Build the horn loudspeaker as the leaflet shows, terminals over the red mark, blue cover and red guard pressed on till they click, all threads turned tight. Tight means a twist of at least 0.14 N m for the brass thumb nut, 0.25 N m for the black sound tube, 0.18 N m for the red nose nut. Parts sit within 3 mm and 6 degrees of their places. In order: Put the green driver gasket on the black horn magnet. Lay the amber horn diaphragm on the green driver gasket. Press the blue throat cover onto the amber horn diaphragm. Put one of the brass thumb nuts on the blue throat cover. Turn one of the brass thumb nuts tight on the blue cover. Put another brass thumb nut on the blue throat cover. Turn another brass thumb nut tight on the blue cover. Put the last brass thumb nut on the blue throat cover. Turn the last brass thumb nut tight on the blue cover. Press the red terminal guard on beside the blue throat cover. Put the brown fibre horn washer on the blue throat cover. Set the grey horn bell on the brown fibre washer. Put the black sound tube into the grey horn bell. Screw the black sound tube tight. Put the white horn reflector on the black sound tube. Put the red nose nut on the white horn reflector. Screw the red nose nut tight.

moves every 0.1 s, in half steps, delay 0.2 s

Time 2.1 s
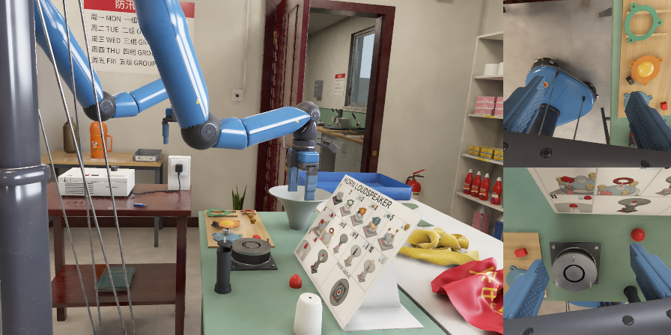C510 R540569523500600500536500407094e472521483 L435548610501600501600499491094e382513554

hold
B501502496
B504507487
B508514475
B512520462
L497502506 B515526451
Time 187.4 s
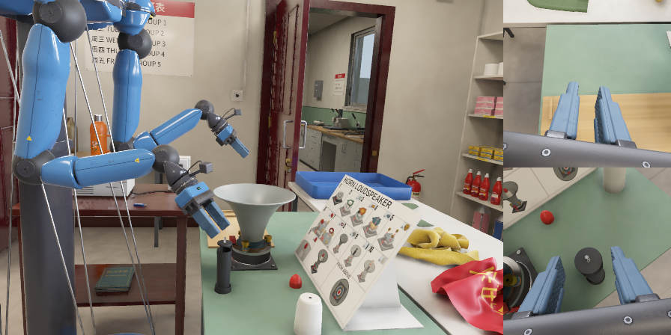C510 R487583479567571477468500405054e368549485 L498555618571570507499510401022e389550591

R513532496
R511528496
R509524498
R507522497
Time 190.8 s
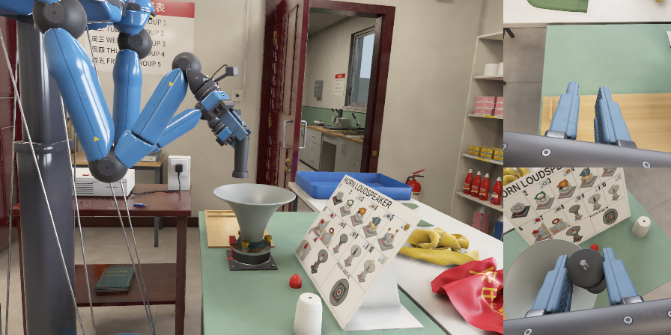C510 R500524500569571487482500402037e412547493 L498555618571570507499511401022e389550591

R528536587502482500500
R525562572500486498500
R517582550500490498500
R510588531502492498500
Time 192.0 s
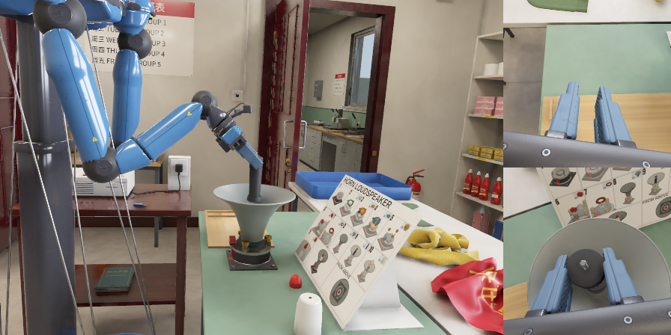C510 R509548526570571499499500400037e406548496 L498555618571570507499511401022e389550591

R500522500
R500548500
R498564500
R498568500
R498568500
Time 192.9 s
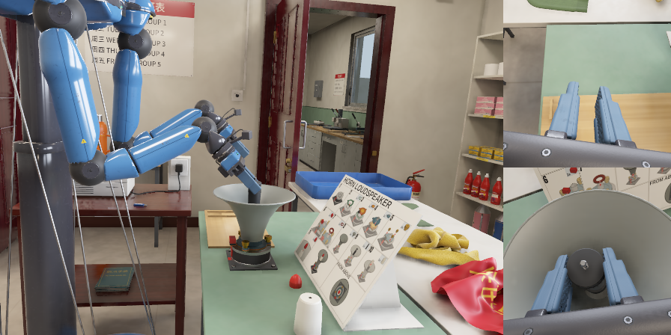C510 R509568526570571499499500400037e399550493 L498555618571570507499511401022e389550591

R500514500500502500500
R498512500
R498508500
R500504500
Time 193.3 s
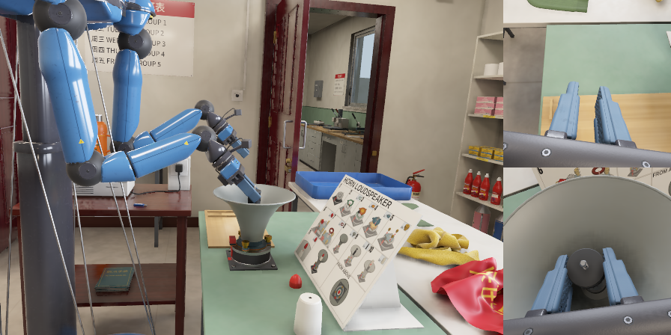C510 R509573526570571499498500400037e398550492 L498555618571570507499511401022e389550591

hold
hold
R500500500500500500511
hold
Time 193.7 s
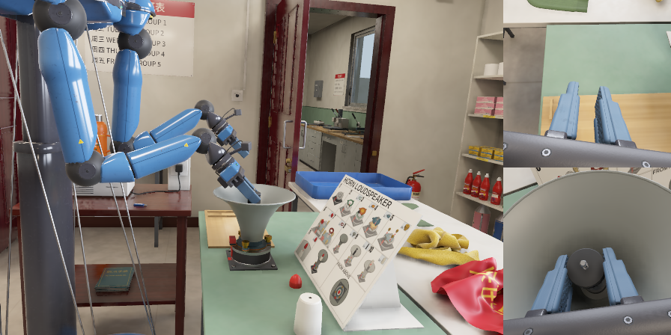C510 R509575526570571499498500400037e398550492 L498555618571570507499511401022e389550591

hold
hold
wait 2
R498500500499498504500
R498504500498496522500
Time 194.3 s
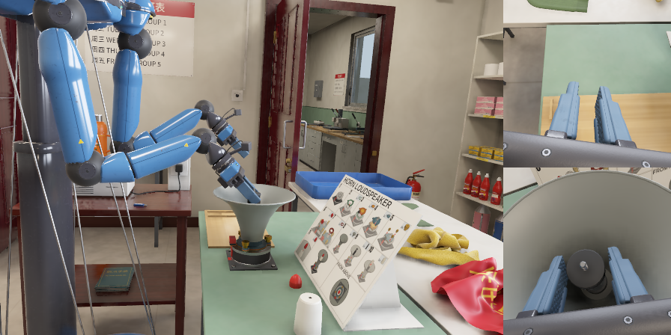C510 R509575526570571499498500400048e398550492 L498555618571570507499511401022e389550591

R498506500496496540500
R498506500494494550500
R496506501494492552500
R494504501496492552500
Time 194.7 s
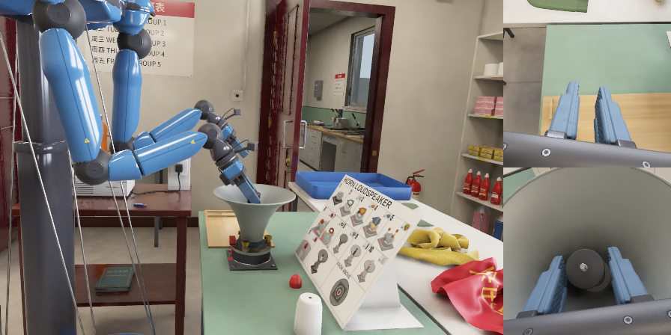C510 R509575526558581499500499400048e404549495 L498555618571570507499511401022e389550591

R494504499498492553500
R494502499498492551500
R494498499499492547500
R496498499499496528500
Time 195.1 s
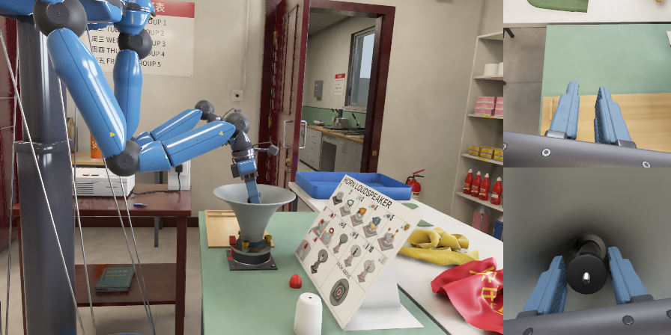C510 R508577526523597500507498400048e422543500 L498555618571570507499511401022e389550591

R498498500500498510500
hold
R498498500500500500500
hold
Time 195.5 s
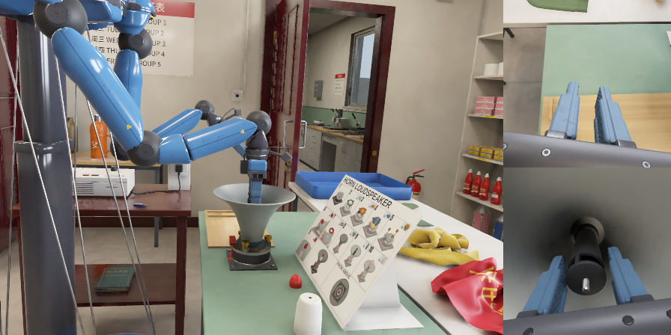C510 R507577526500600500512500401048e433537502 L498555618571570507499511401022e389550591

hold
hold
hold
hold
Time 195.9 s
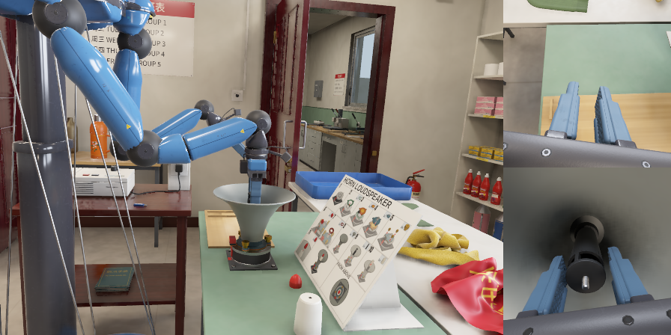C510 R506577526500600500512500401048e433537502 L498555618571570507499511401022e389550591

R498498502500500500488
hold
hold
hold
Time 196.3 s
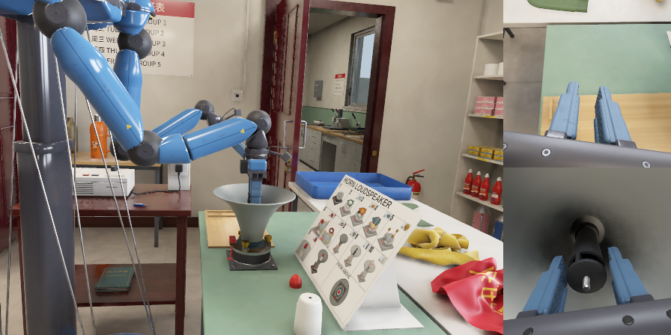C510 R506577526500600500512500401039e433537502 L498555618571570507499511401022e389550591

R500500500500508500500
R500500500500546500500
R500500500500588500500
R500500500500608500500
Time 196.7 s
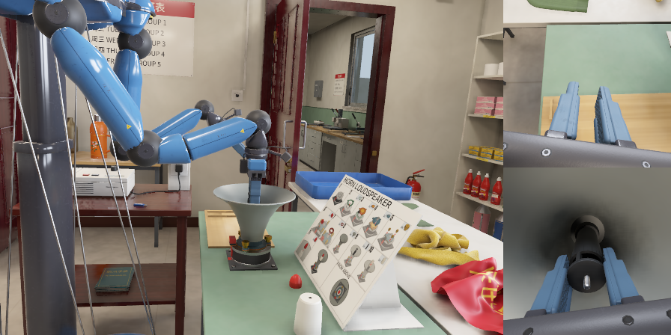C510 R506577526500600500505500400037e433537502 L498555618571570507499511401022e389550591

R500502500500610500500
R500502500500610500500
R500500500500610500500
R500500500500610500500
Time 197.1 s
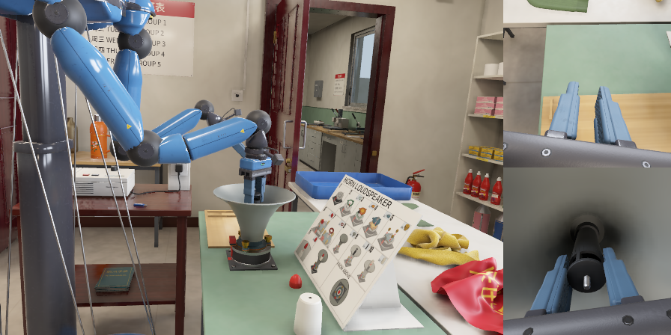C510 R506577526500600500432500427037e433537502 L498555618571570507499511401022e389550591

R500500500500610500500
R500500500500610500500
R500502500500612500500
R500502500500610500500
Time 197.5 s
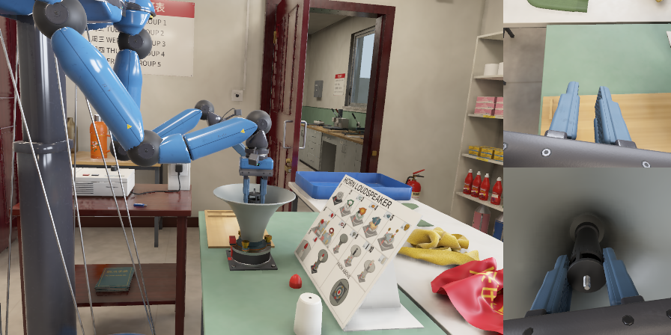C510 R506577526500600500400500501037e433537502 L498555618571570507499511401022e389550591

R500500500500610500500
R500500500500610500500
R500500500500610500500
R498500500500610500500
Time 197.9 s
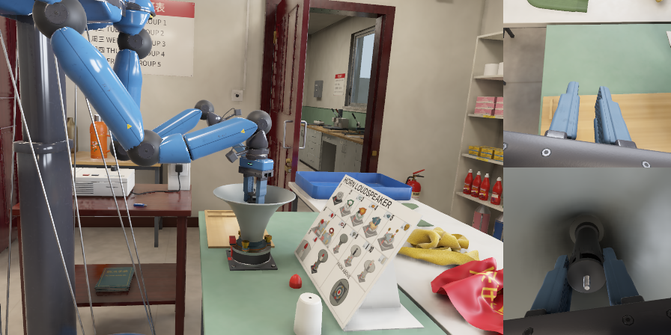C510 R506577526500600500442500582037e433537502 L498555618571570507499511401022e389550591

R498502500500610500500
R500502500500610500500
R500500500500610500500
R500500500500610500500
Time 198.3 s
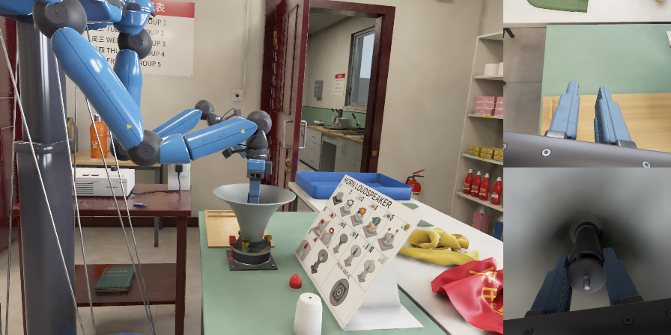C510 R506577526500600500512500599037e433537502 L498555618571570507499511401022e389550591

R500500500500610500500
R500500500500610500500
R498502500500610500500
R500502500500610500500
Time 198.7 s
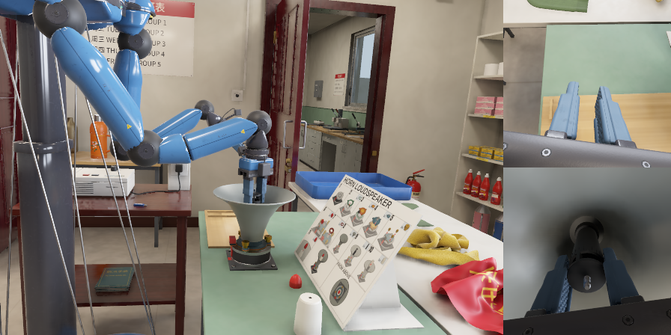C510 R506577526500600500582500558037e433537502 L498555618571570507499511401022e389550591

R500500500500610500500
R500500500500610500500
R500500500500612500500
R500500500500612500500
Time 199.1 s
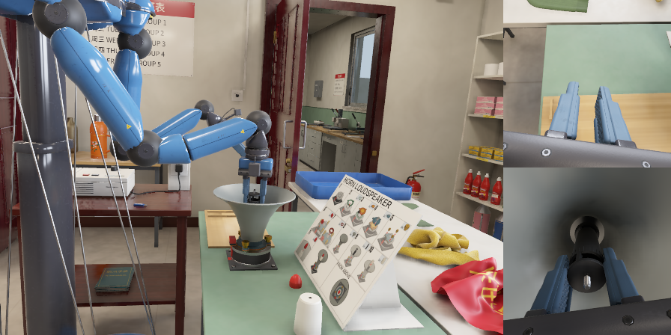C510 R506577526500600500598500479037e433537502 L498555618571570507499511401022e389550591

R500502500500602500505
R500500500500564500500
hold
hold
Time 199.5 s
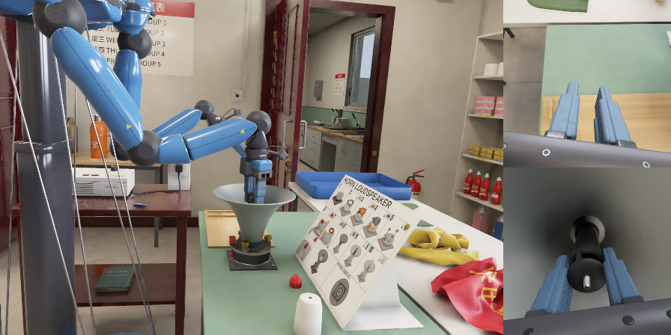C510 R506577526500600500555500416037e433537502 L498555618571570507499511401022e389550591

R500500500500500500500
hold
hold
R500500500500454500500
R500500500500406500500
